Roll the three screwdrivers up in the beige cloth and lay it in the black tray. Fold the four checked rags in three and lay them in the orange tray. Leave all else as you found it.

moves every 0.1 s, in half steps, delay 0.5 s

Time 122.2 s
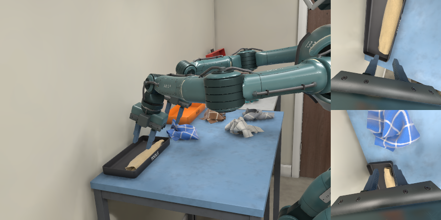C516 R499598558469594514586534462040e583548585 L474599495469594514586534463040e530540424

B501463499
B501462500
B500461499
B500461499
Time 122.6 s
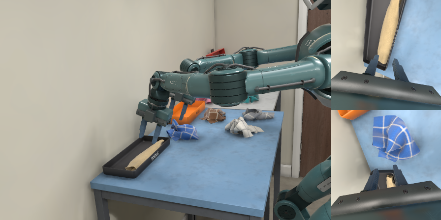C516 R503598568469594514586534462040e587548596 L478599505469594514586534463040e535540435

B500462499
B501462500
B501462499
B501464499
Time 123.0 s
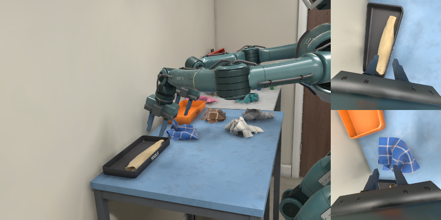C516 R509598584469594514586534462040e593548611 L484599522469594514586534463040e540540450

B500466499
B500468500
B500471500
B500474499
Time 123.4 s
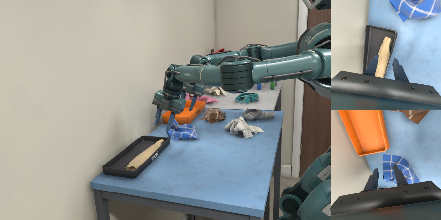C516 R516598600469594514586534462040e600548627 L491599537469594514586534462040e546540465

B500477499
B501480500
B501484500
B500488500
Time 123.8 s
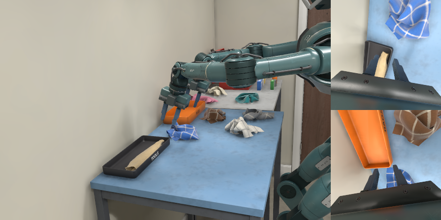C516 R522598614469594514586534462040e606548641 L497599552469594514586534462040e552540480

B500491500
R502500499
hold
hold
